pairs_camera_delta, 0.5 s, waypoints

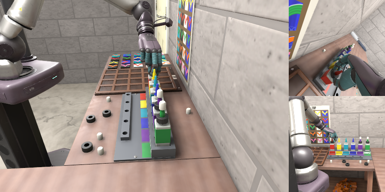R 33 -94 736, -3 93 37, 27 36 -89, 21, tips 9 29 124, 24 65 125, 6 66 125, -10 43 56, -22 42 51. Base. Camera 370, -4 -88 -47

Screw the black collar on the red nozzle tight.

position x=-1 y=-12 z=-7 rotation rx=+3.6 ry=-1.4 rz=-2.9 grip=+24 thumb thumb_x=+4 thumb_y=-13 thumb_z=+0 index index_x=+0 index_y=+12 index_z=+0 middle middle_x=+0 middle_y=+11 middle_z=+0 ring ring_x=+0 ring_y=-2 ring_z=+6 little little_x=+0 little_y=-2 little_z=+5 | base forward=+0 left=+0 turn_left=+0.0
